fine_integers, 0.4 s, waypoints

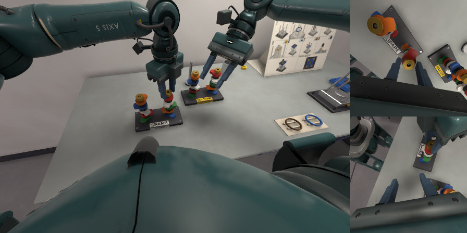R 394 -192 194, -29 50 -82, 87 50 0, 54. L 417 -52 147, 0 -1 -100, 65 -76 1, 37. Base. Head -11 53. Camera 102 -15 427, 58 -12 -80, -20 -98 0
39412,-19192,19361,-12883,-22339,-4159,5399,41742,-5245,14686,29402,10814,-5,3677,0,0,0,-1991,9315

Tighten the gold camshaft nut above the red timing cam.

39434,-19186,19382,-12886,-22351,-4156,5399,41733,-5315,14764,23454,20840,-18,0,-19,-4,1,-2005,9293
